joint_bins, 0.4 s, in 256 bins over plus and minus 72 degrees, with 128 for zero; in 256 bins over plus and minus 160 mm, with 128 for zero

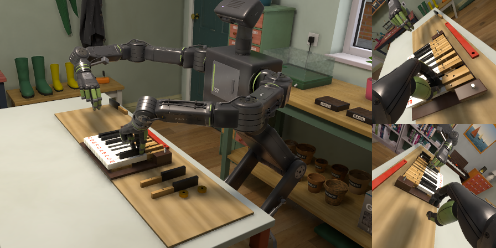R joints 90 52 -86 65 136 -78 -73, 540 -238 120, 1 20 -98, 11 97 20, 19, tips 15 30 124, 24 63 125, 7 64 125, -10 40 66, -22 39 59. L joints 92 31 -94 75 124 -65 -50, 519 90 66, -9 -3 -100, -4 100 -3, 7, tips 16 -34 124, 23 -56 125, 6 -57 125, -10 -43 56, -22 -42 51. Torso joints 349. Base. Camera 1067 1143 675, -53 -75 -40, -83 56 4

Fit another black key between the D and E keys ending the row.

128 128 128 128 128 128 128 50 128 128 128 128 128 128 128 128 128 128 128 128 128 128 128 128 131 128 133 125 133 131 0 127 128 128 128 128 128 128 128 128 128 128 128 128 128 128 128 128 128 128
